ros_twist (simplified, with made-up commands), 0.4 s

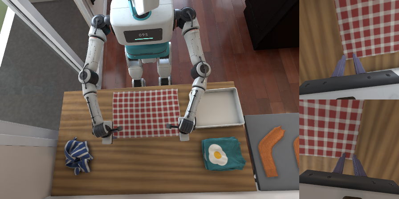R 634 -239 827, 0 0 -100, 100 0 0, 30. L 634 192 828, 0 -1 -100, -100 -1 0, 30. Base. Camera 744 64 1899, -30 -6 -95, 3 100 -7

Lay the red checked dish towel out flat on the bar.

right_twist: {linear: {x: 0.002, y: -0.004, z: -0.034}, angular: {x: 0.00, y: -0.01, z: 0.00}}
right_gripper: {position: 0.024}
left_twist: {linear: {x: 0.001, y: 0.001, z: -0.033}, angular: {x: 0.02, y: 0.00, z: 0.00}}
left_gripper: {position: 0.024}
cmd_vel: {linear: {x: 0.000, y: 0.000}, angular: {z: 0.000}}
